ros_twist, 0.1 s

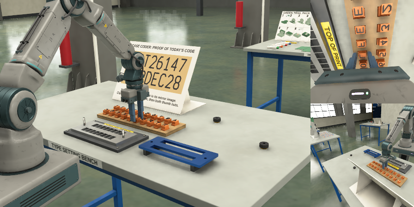R 600 -48 34, 0 0 -100, 98 -19 0, 33. Base. Camera -609 -857 535, 82 49 -29, 50 -86 -5

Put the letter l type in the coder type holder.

twist: {linear: {x: 0.000, y: 0.002, z: -0.004}, angular: {x: 0.00, y: 0.00, z: 0.00}}
gripper: {position: 0.000}
cmd_vel: {linear: {x: 0.000, y: 0.000}, angular: {z: 0.00}}
